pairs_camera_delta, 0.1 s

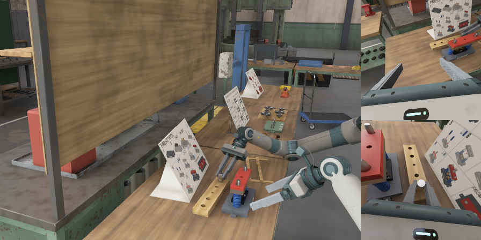R 200 274 1631, -52 79 -32, -73 -21 65, 27. L 275 256 1105, -65 46 60, 56 -24 79, 128. Base. Camera 798, 2 -96 -29

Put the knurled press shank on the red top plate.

R: position x=+1 y=-7 z=-1 rotation rx=-0.1 ry=+0.0 rz=+0.2 grip=-27 | L: position x=+0 y=+0 z=+0 | base forward=+0 left=+0 turn_left=+0.0
